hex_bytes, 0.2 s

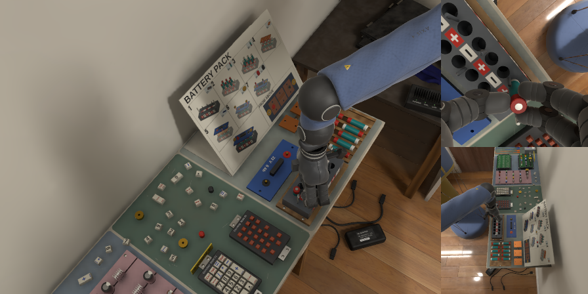R 143 1006 501, 2 100 -9, 19 -9 -98, 5, tips 0 -15 158, 15 13 160, -15 12 160. Base. Camera 1092, -8 83 55, 100 9 0

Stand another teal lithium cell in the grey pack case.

8087EE8B5800800800FFF800800800800800800800800800800800800
